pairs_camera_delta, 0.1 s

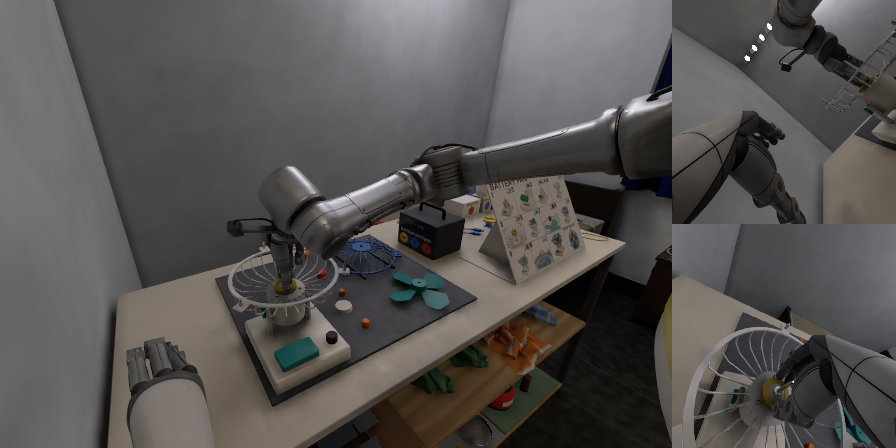R -102 112 626, 1 93 38, -18 -37 91, 29, tips 15 29 133, 26 74 135, 7 75 136, -11 43 71. L -210 220 378, -59 33 74, 25 94 -23, 104, tips 9 10 133, 25 -112 135, 7 -113 135, -11 -113 131. Base. Camera 507, -1 -92 -39

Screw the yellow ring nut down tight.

R: position x=+1 y=+17 z=+7 rotation rx=+0.9 ry=+0.7 rz=-0.1 grip=+6 thumb thumb_x=-1 thumb_y=-7 thumb_z=+2 index index_x=+0 index_y=-1 index_z=+0 middle middle_x=+0 middle_y=-1 middle_z=+0 ring ring_x=+0 ring_y=+0 ring_z=+0 | L: position x=-1 y=+1 z=+2 rotation rx=-0.1 ry=+0.0 rz=+0.0 middle middle_x=+0 middle_y=+0 middle_z=+0 | base forward=+0 left=+0 turn_left=+0.0
